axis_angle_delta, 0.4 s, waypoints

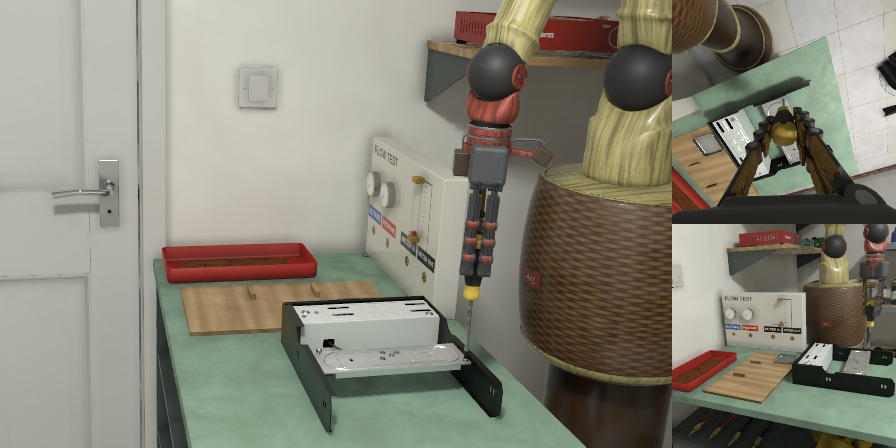R 430 224 228, 1 0 -100, 33 94 0, 31. Camera 976 1344 620, -27 -92 -27, -96 26 5

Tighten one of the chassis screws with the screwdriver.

position: -0.1 -0.1 -0.4; rotation: 0.12 0.01 -0.99 4.1; gripper: 2.2
